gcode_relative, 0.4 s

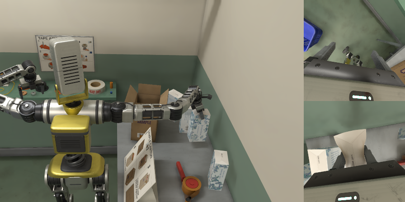R 315 -754 255, 4 -37 -93, -100 -10 0, 50. L 334 291 385, 18 11 -98, 50 -86 0, 110. Base. Camera -1201 -242 1400, 82 -10 -56, -8 -99 7

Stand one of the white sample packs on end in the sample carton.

T1 G91 G1 X16.6 Y1.1 Z0.2 A0.0 B0.0 C0.0 S48.2
M100 (base) -16.2 0.0 -0.2
